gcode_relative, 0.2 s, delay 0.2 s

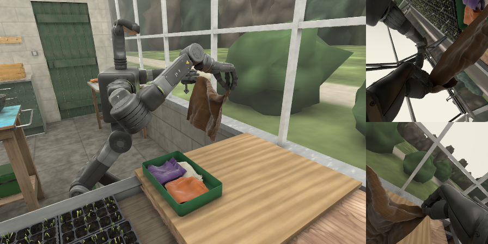R 481 -311 1184, 38 14 -91, 87 28 41, 0, tips 13 40 125, 22 50 126, 3 51 125, -12 47 122, -27 49 109. L 391 -110 1182, 64 -77 5, 77 64 1, 0, tips 13 -39 125, 21 -47 125, 4 -49 126, -13 -47 122, -28 -49 109. Base. Camera 203 -1178 1379, 9 93 -36, 99 -11 -4

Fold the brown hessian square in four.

T1 G91 G1 X0.5 Y0.2 Z-1.0
T2 G91 G1 X-0.2 Y-0.1 Z-0.8 A2.5 B-6.7 C-1.2 S0.0
